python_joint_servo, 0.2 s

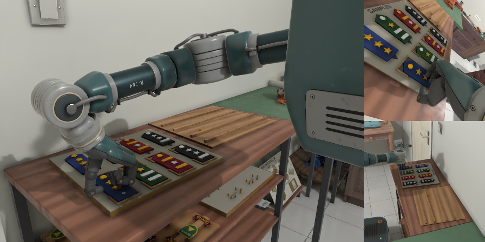R joints 78 -15 -98 73 -102 112 -3, 421 176 868, 1 12 -99, 4 -99 -12, 16, tips 17 24 106, 18 67 103, 6 44 74, -10 40 66, -21 39 59. Torso joints 689. Base. Camera -37 399 1175, 70 -65 -30, -68 -73 -1
arm.servo_j([1.366, -0.259, -1.710, 1.272, -1.776, 1.956, -0.052])
arm.gripper.move(0.016)
arm.move_thumb(0.017, 0.024, 0.106)
arm.move_index(0.018, 0.067, 0.103)
arm.move_middle(0.006, 0.044, 0.074)
arm.move_ring(-0.010, 0.040, 0.066)
arm.move_little(-0.021, 0.039, 0.059)
torso.move(0.689)
base.move(0.000, 0.000, 0.000)

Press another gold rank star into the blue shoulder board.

arm.servo_j([1.381, -0.250, -1.689, 1.293, -1.759, 1.956, -0.051])
arm.gripper.move(0.020)
arm.move_index(0.016, 0.074, 0.111)
torso.move(0.688)
base.move(0.000, 0.000, 0.001)
